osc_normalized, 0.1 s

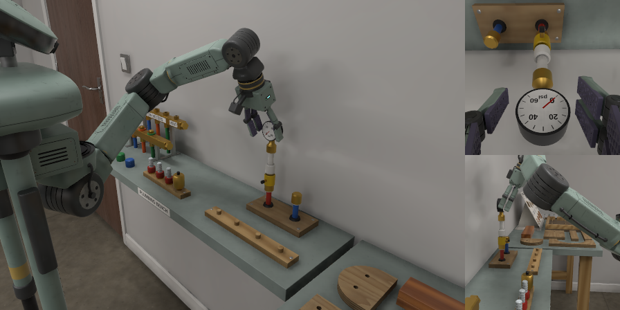R 667 -242 256, 43 -2 -90, 7 100 1, 72. Camera -35 -783 542, 67 64 -37, 69 -72 1

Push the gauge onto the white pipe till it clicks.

[-0.107, 0.005, 0.030, 0.000, 0.000, 0.000, -0.20]
